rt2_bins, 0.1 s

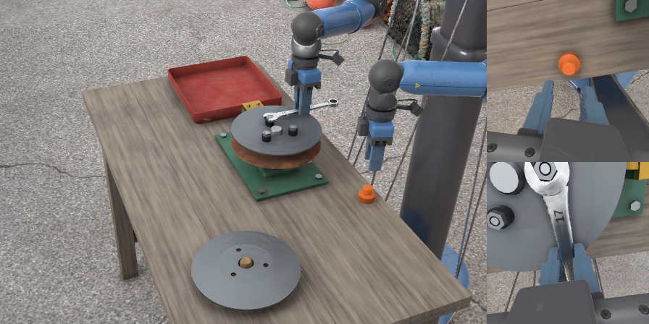R 295 -82 142, 0 1 -100, 1 -100 -1, 17. L 228 166 120, 0 0 -100, -34 -94 0, 35. Base. Camera 972 1186 994, -30 -75 -58, -93 37 1

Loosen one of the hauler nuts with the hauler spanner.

0 130 120 127 127 128 149 255 128 128 128 128 128 128 160 128 128 128
